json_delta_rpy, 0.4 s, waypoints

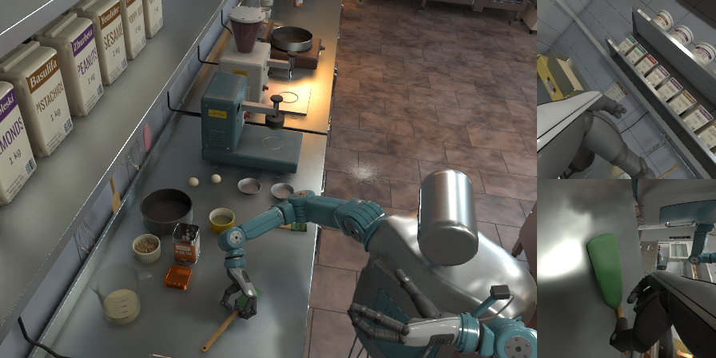R 414 -363 14, 65 24 -72, -35 94 0, 17, tips 17 25 106, 17 70 107, 6 44 75. L 394 47 563, 7 -100 1, -99 -7 7, 96, tips 15 12 123, 21 -106 124, 4 -106 125. Camera 891 322 1227, -49 -60 -63, -81 59 7

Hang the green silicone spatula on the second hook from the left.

{"right": {"position": {"x": 0.0, "y": -0.2, "z": -16.1}, "rotation": {"roll": 0.0, "pitch": -0.1, "yaw": 0.0}, "thumb": {"thumb_x": 0.0, "thumb_y": -0.1, "thumb_z": 0.0}, "index": {"index_x": 0.0, "index_y": 0.1, "index_z": -0.1}, "middle": {"middle_x": 0.0, "middle_y": 0.1, "middle_z": 0.0}}, "left": {"position": {"x": -0.2, "y": -0.1, "z": 0.2}}}
